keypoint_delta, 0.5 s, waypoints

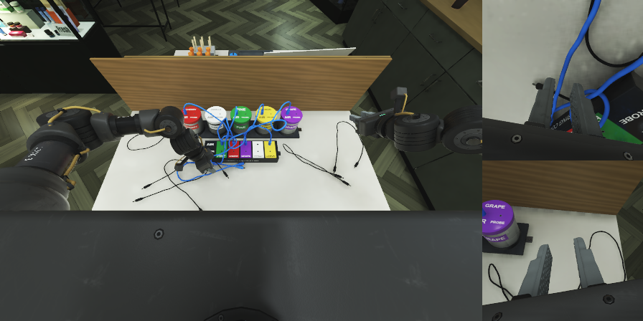R 419 439 403, 0 60 80, 95 -25 19, 28. L -129 647 293, 27 96 -3, -38 14 92, 20. Base. Head 0 63. Camera 708, 0 89 46, 100 0 0

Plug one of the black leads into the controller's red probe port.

R500500501 L510532500500500500500500500 B500500500
